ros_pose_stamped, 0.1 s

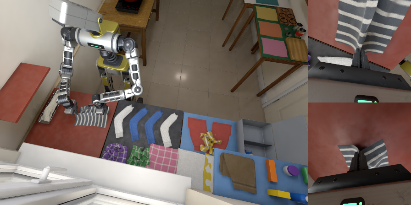R 491 -144 840, 10 2 -99, -97 -21 -10, 4. L 436 79 842, 11 3 -99, -97 -21 -11, 3. Base. Camera 781 557 1980, -43 -9 -90, -24 97 2
right_pose: {position: {x: 0.4906, y: -0.1440, z: 0.8401}, orientation: {x: -0.778, y: 0.626, z: -0.032, w: 0.042}}
right_gripper: {position: 0.0037}
left_pose: {position: {x: 0.4365, y: 0.0792, z: 0.8421}, orientation: {x: -0.779, y: 0.625, z: -0.033, w: 0.045}}
left_gripper: {position: 0.0025}
base: {forward: 0.0000, left: 0.0000, turn_left: 0.000}

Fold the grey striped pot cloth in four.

right_pose: {position: {x: 0.4943, y: -0.1434, z: 0.8669}, orientation: {x: -0.775, y: 0.624, z: -0.066, w: 0.081}}
right_gripper: {position: 0.0062}
left_pose: {position: {x: 0.4400, y: 0.0807, z: 0.8689}, orientation: {x: -0.775, y: 0.622, z: -0.064, w: 0.087}}
left_gripper: {position: 0.0000}
